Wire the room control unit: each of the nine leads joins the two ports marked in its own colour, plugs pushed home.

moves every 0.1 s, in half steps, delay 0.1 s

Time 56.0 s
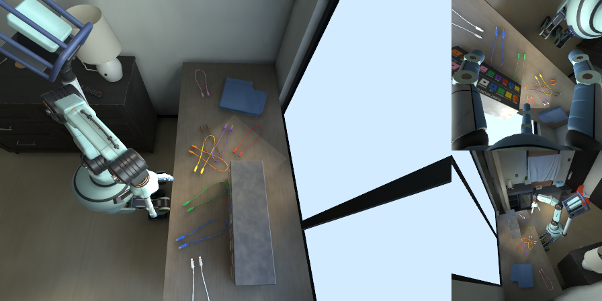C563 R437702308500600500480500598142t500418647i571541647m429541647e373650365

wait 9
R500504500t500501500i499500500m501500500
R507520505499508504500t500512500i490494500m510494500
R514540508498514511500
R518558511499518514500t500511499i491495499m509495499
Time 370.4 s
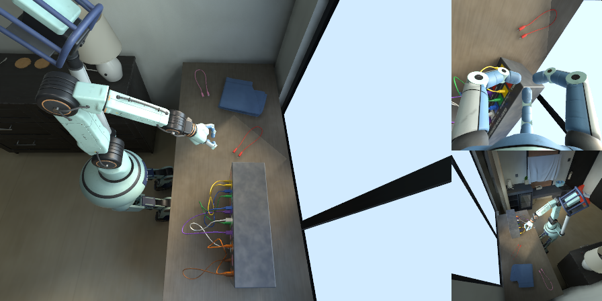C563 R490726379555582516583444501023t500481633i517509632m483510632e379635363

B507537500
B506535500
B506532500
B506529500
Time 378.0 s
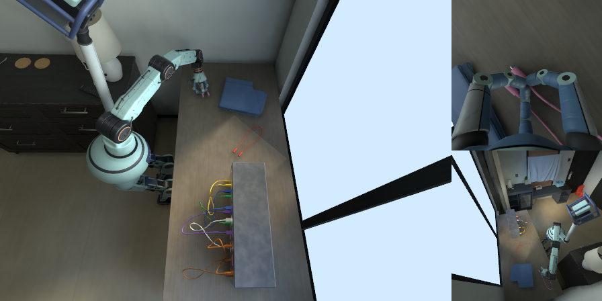C563 R469799511515588455472547584002t500491628i509502632m491502632e423708470

R500480500t500502500m512496492
R500482500
R500486500t500502500m513496492
R500490500i487496491
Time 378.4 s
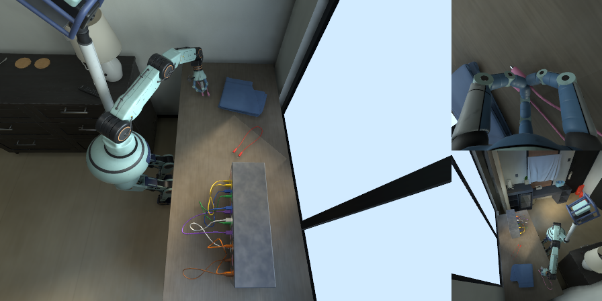C563 R469795512515588456472547584002t500491628i509502633m491502633e423705469

R500496500t500503499m513496491
Rt500503499
hold
R500496500500498500500t500504499i486495490m514495490
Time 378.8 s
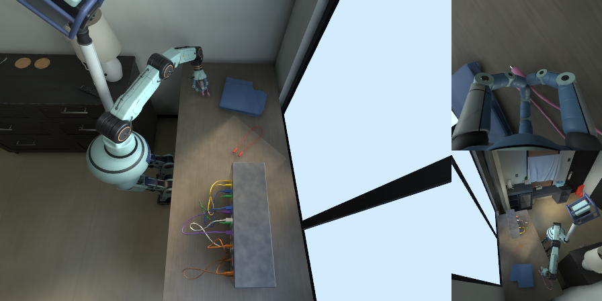C563 R469795512515588455472547584002t500491629i509502633m491502633e423705469

R502470500496490499500t500504498i485495489m515495489
R504436501493484497500i485494489
R508406499493480495500t500505498m515494489
R515386493491480496500
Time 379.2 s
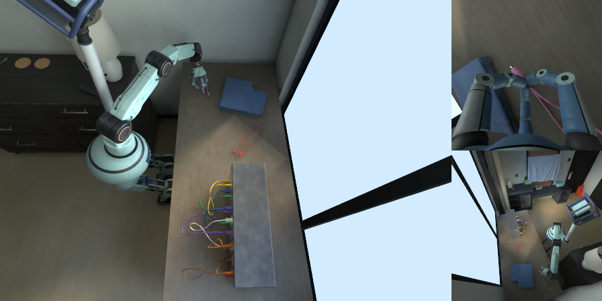C563 R470783511522586454464551578001t500491629i509502633m491502633e420697468

R519378490491480496500
R521378490491480496500i484494488m516494488
R522378488493480495500t500505497
R526378487493480493500
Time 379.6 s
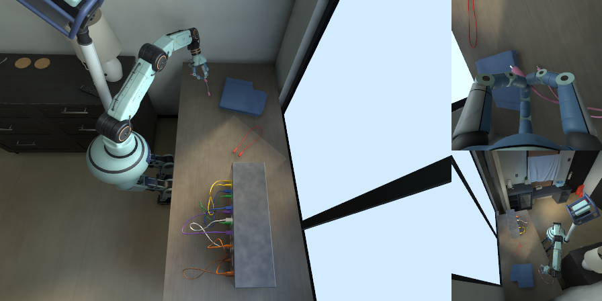C563 R474759509530583453456556570001t500492630i509502634m491502634e418687464

R526380485493480493500
R526380487493482493500
R524380487492482491500
R521378490494480491500
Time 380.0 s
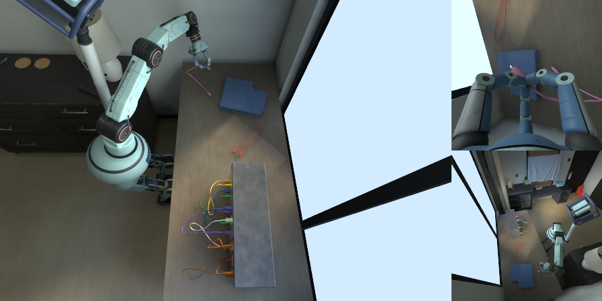C563 R480730506542579455449562560001t500492630i509502634m492502634e415674457

R517376491494480491500
R513384494494482491500
R508432499
R504478499
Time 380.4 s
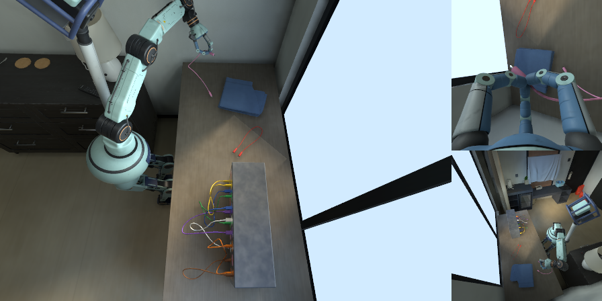C563 R483707504551575458445566551001t500492630i509502634m492502634e413669454

R502500502500500498500
R500502500
hold
hold
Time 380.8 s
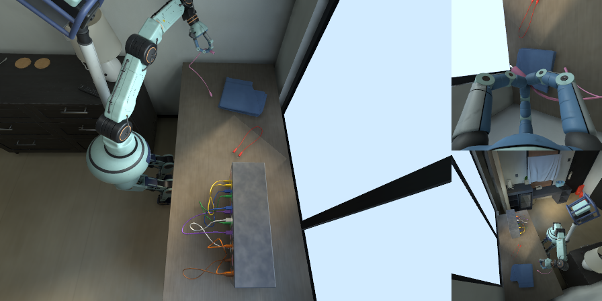C563 R483707504552574458446567551001t500492630i509502634m492502634e412669453

hold
R502448502499492496500
R502396502498484490500
R500372500498480488500
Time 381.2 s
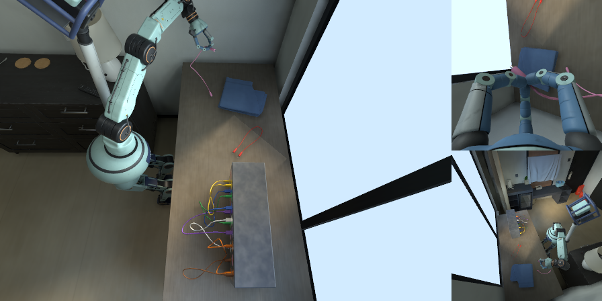C563 R484700505555573460445568549001t500492630i509502634m492502634e412668453

R502374498498482488500
R512378477498484488500
R521378458496486489500
R522378443496486489500
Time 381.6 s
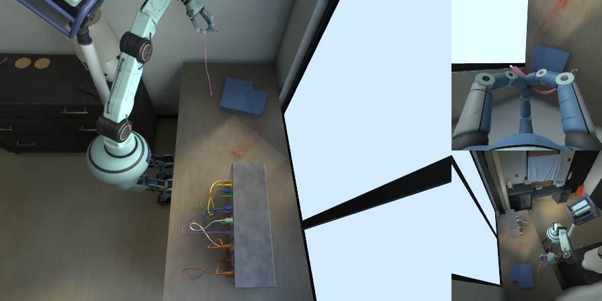C563 R485673502566568467445573540001t500492630i509502634m492502634e409664451

R522382443496488489500
R522382443497488486500
R524386441499488484500
R529394425497492486500
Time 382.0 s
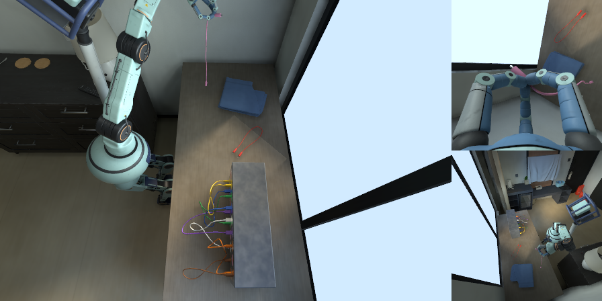C563 R491644488576560473449579533001t500492630i509502634m492502634e408658444

R536410408496496491500
R542434397493500495500
R544448386491504498500
R543456382489508498500
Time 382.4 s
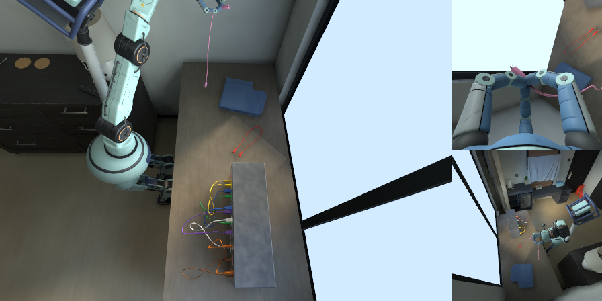C563 R498629468578556472452582530001t500492630i509502634m492502634e410655438

R543458382489508496500
R544458384488506492500
R543456382488506488500
R541456383487506484500
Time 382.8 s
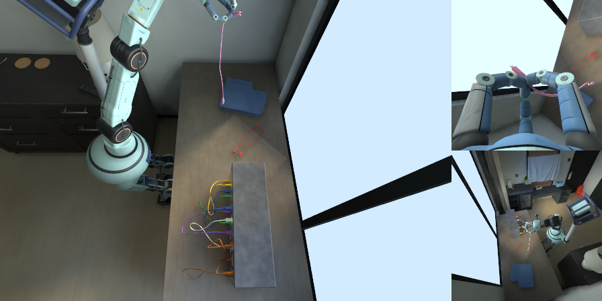C563 R509619439579549463458587525001t500492630i509502634m492502634e412647421

R541456383487506482500
R541456383486506480500
R543456382488506478500
R543460382487506476500
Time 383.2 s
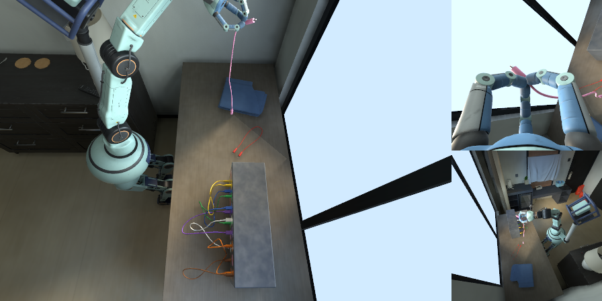C563 R517610417582535456469593518001t500492630i509502634m492502634e409643410

R541468383485508476500
R541480383486508478500
R544492384486506480500
R544500384488506480500
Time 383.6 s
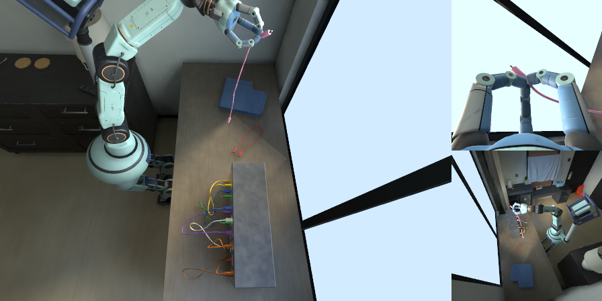C563 R527603388584515448487599508001t500492630i509502634m492502634e404640400

R541502383488508480500
R542504384487506482500
R546504384487504482500
R542504388489504484500
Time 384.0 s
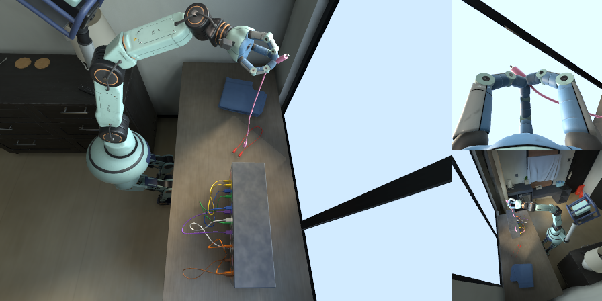C563 R534602366583500444500600500001t500492630i509502634m492502634e404639397

R538504397491504483500
R531502415491502485500
R526502430492500489500
R522502441494498491500
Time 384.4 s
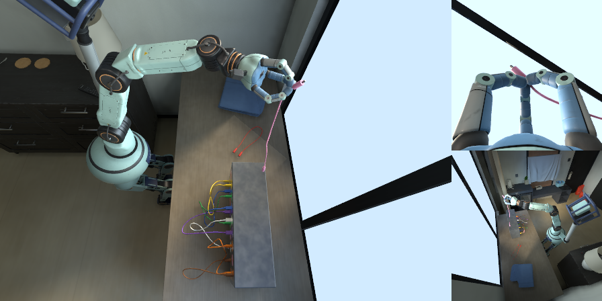C563 R542602344581486443511599492001t500492630i509502634m492502634e411642391

R522500441494498491500
R522500441497498492500
R521502447497498494500
R512502467497498496500
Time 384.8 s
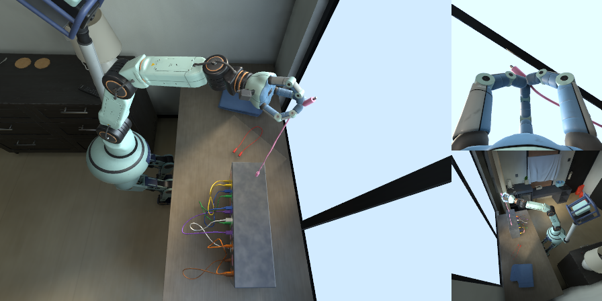C563 R547602331581480445516598489001t500492630i509502634m492502634e417645387

hold
R498498500500500498500
hold
hold
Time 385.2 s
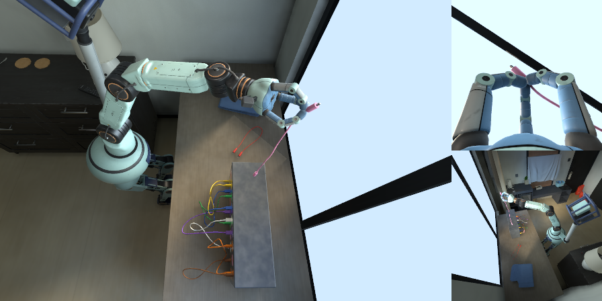C563 R547602330581479445518598488001t500492630i509502634m492502634e418646386

hold
hold
hold
hold
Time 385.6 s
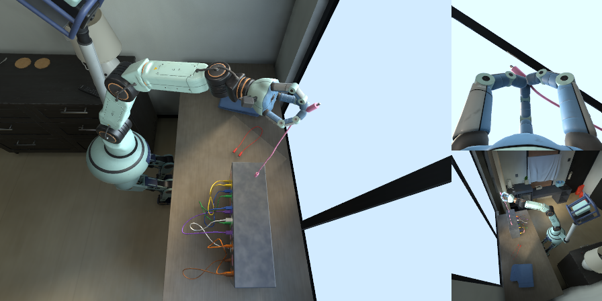C563 R547602330581479445518598488001t500492630i509502634m492502634e418646386

hold
hold
R501532496505498505500
R498564488508496511500
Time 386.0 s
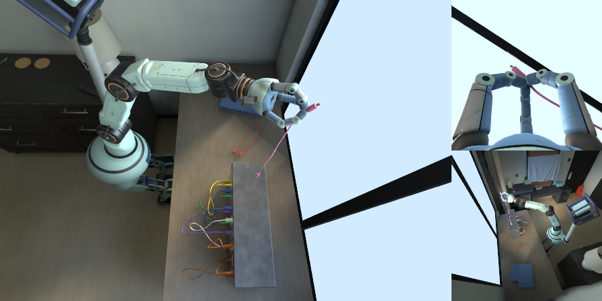C563 R547603330581479446517598489001t500492630i509502634m492502634e418646386

R483580475510496512500
R466586461513496514500
R454586452515498516500
R449584444515498514500
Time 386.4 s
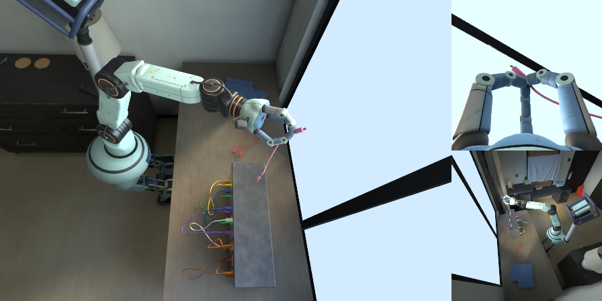C563 R541623322584494447507600499001t500492630i509502634m492502634e409642387

R447582445515498514500
R444584441517498513500
R444582441518500511500
R447584443520500510500
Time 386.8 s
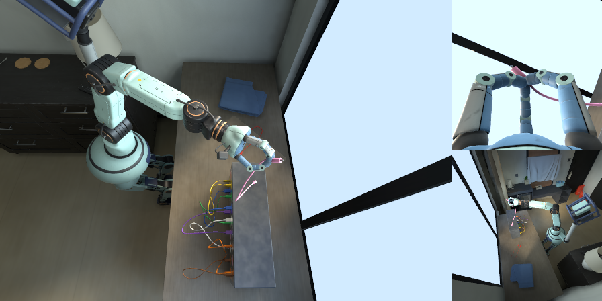C563 R530640309585507448498599511001t500492630i509502634m492502634e403639387

R449584444520498510500
R451588444520496510500
R460594448519492513500
R469598455517486515500
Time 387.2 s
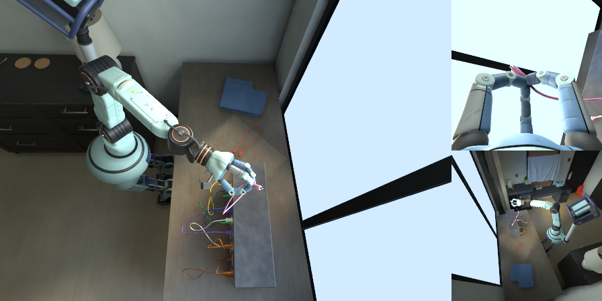C563 R520659298586520453490597524001t500492630i509502634m492502634e402639384

R478602457515480517500
R480604459514478520500
R481604461514476522500
R477602464514476522500
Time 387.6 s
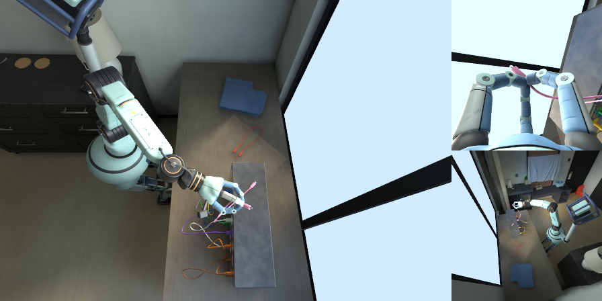C563 R516682289588537471472591531001t500492630i509502634m492502634e407642374

R475598466512476520500
R475600466512476522500
R473600466514476522500
R471602467514476522500
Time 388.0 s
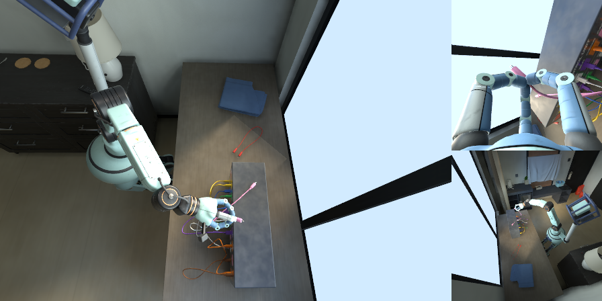C563 R510704283584553491452582533001t500492630i509502634m492502634e413649359

R470602469514476522500
R468600471512476520500
R467602474512476520500
R469600475512476520500
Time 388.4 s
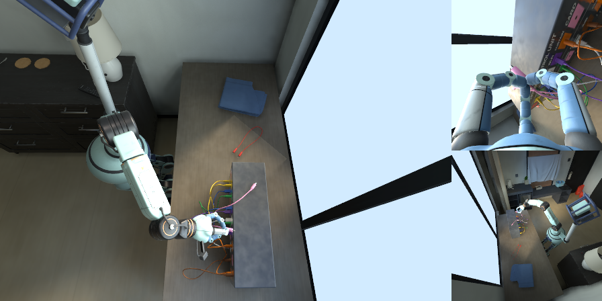C563 R503727277575566511435569530001t500492630i509502634m492502634e417661343

R469602477512478520500
R470604479512478520500
R475604484509482517500
R482608489508486511500
